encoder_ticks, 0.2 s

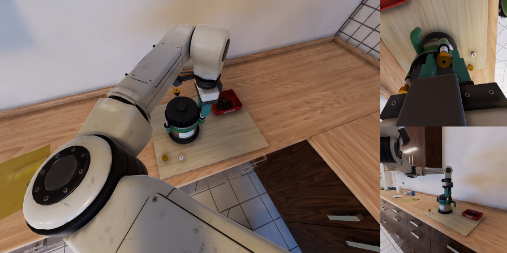R joints -56 78 89 95 -78 -92 53, 806 53 198, 0 0 -100, -100 3 0, 32. Torso joints 590. Base. Head -14 59. Camera 508 178 601, 50 -13 -86, -25 -97 0
1412,2933,3060,3124,1161,1002,2656,32,590,0,0,2048,1885,2717

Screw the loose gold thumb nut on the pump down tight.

1411,2920,3042,3127,1174,984,2312,32,588,0,0,2048,1886,2716
